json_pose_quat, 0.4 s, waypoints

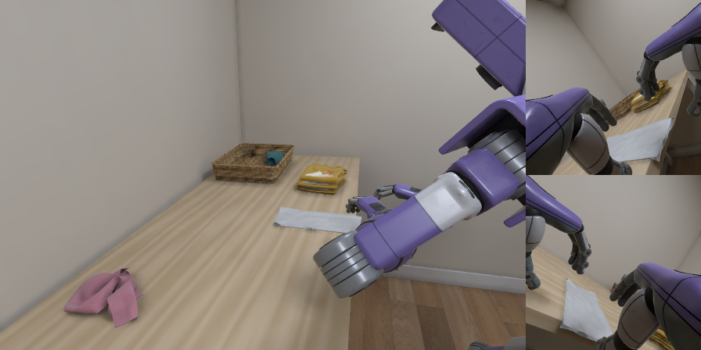R 448 -60 877, 63 22 -74, 70 25 67, 58, tips 15 10 125, 21 83 125, 4 83 125, -13 84 122. L 448 52 879, 63 -23 -74, -69 26 -67, 58, tips 15 -10 124, 21 -83 125, 4 -83 125, -13 -84 122. Base. Camera -122 861 1333, 75 -58 -30, -62 -78 -3
{"right": {"position": [0.448, -0.060, 0.877], "rotation": [0.206, 0.539, 0.763, 0.292], "gripper": 0.058, "thumb": [0.015, 0.010, 0.125], "index": [0.021, 0.083, 0.125], "middle": [0.004, 0.083, 0.125], "ring": [-0.013, 0.084, 0.122]}, "left": {"position": [0.448, 0.052, 0.879], "rotation": [0.206, -0.532, 0.766, -0.294], "gripper": 0.058, "thumb": [0.015, -0.010, 0.124], "index": [0.021, -0.083, 0.125], "middle": [0.004, -0.083, 0.125], "ring": [-0.013, -0.084, 0.122]}, "base": [0.000, 0.000, 0.000]}

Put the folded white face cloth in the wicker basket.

{"right": {"position": [0.448, -0.060, 0.876], "index": [0.021, 0.084, 0.125], "middle": [0.004, 0.084, 0.125]}, "left": {"position": [0.448, 0.052, 0.878], "middle": [0.004, -0.084, 0.125]}, "base": [0.008, -0.067, 0.115]}
